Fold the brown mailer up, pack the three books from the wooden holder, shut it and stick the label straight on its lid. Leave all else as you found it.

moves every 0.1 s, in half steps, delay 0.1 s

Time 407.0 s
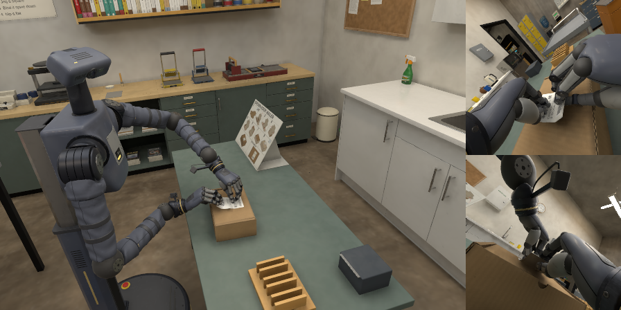C528 R474690510590542513542409507000t515539625i521553626m504554625r487548621l473550610e389686427 L489694513524593473440536571000t513454621i522450625m503450624r487453622l473451609e419639608

R503498501t500492500i500509500m500508501r500512500l500512500 Lt503498500i499504498m501501500
R497498499t501493500i500509500m500508501r500510500l500512500 Lt503497500i499505498m501502500
R489498497t501493499i500508500r500512500l500507500 Lt503496499i499507497
R481498495t501496499m500504500l500506500 Lt503495499m500503500
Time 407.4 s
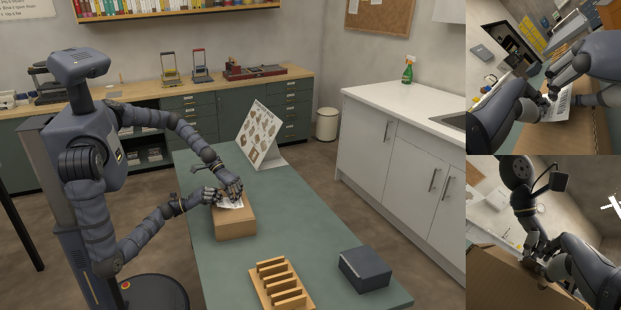C528 R474690510590542513542409506018t515529625i521562625m504562625r487559621l473562610e389686427 L489694514524593473440536571000t513453621i522450626m504450624r487449622l473447609e419639608

R472496496 Lt503494499i498508497
R454492493t499500498i500502500m500502500r500503501l500505500 Lt503492498m500503500
R434490488t498501498i500501500 Lt503491497i498508496m501503499
R442490488 Lt504491496i499510496
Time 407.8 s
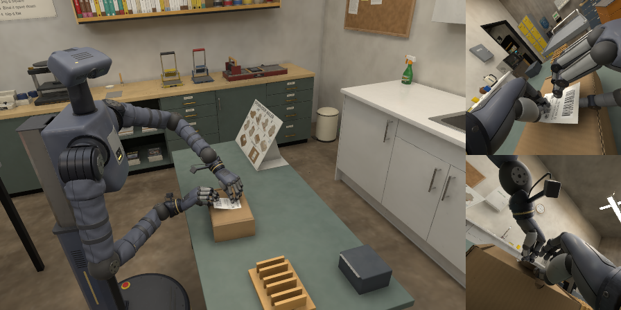C528 R468689508590542513541409506026t517524625i521565626m504565625r487566622l473568610e386686425 L488694513524593472440536571000t513452621i521449626m504451624r487449622l473447609e419639608

R465494496t498503498 Lt504490496m501504499
Rt498503499 Lt504489496i499511495
Rt498504499 Lt504489495m500505499
Rt500502501 Lt504487494i498512495m500506498
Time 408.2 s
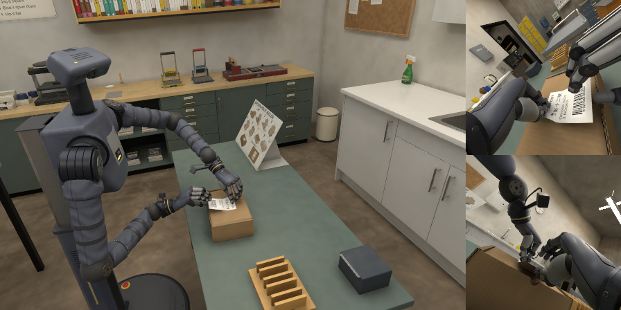C528 R462687507590542513541409506024t514527623i521566626m504565625r487566622l473569610e382686423 L488694513524593473440536571000t513452621i522450625m504449624r487449622l473447609e419639608

R506502499 Lt504487494
R508502498499498503500i500498500m500499500r500498500l500498500 Lt504486494i498512495m501507498
R506494487495490510500t501502500i500497500m500498500 Lt505485493i498512494
R506486475488480519500t501507498i500494498m500497499r500497500l500497500 Lt505484492
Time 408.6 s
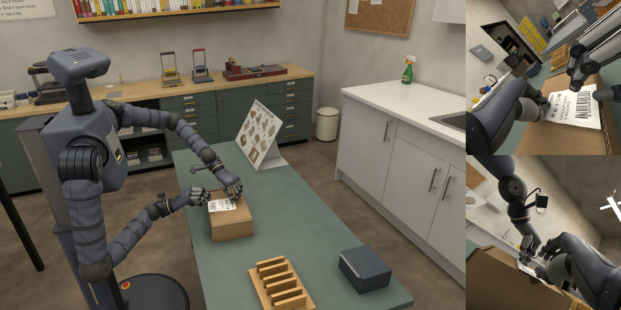C528 R462687507589543514543410508021t515528624i521565626m504565625r487565622l473568610e381685422 L488694513524593473440537571000t513451621i523450626m504449624r487449622l473447609e419639607

R506482468486474523500t500502500i500498500m500499500 Lt504483491i496514493
R509482469487474524500t501507498i500496499m500498499r500498500l500497500e520472425 Lt504483491m500507497
R514488473487474524500t500497501i500502501m499500500 Lt503482491
R522494478486472523500t500506499i500497499m500497499r500497500l500497500 Lt503485492m501507498
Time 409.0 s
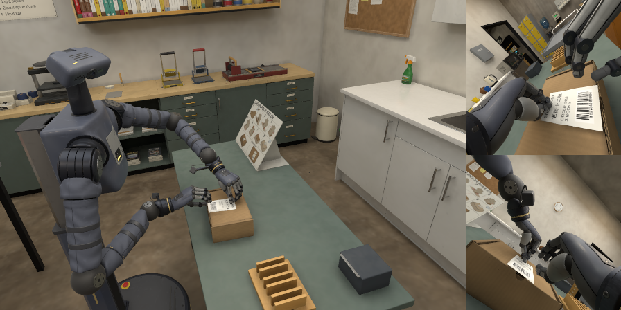C528 R462684500577559524554420525012t516534623i521560625m504562625r487563622l473565610e383681408 L488694513524593472440537571000t516446619i526453624m504451623r487449622l473447609e419639607

R528502481486472523500t499498502i500500501m500498501 Lt503487492m501507497
R532508483487474524500t500502500i500498500m500499500r500497500l500498500 Lt503488492
R536512483487474524500t501511496i500493498m500497499
R536512483487474524500t500501500i500499500m500499500r500498500l500498500 Lt502491495i494510495m501506498
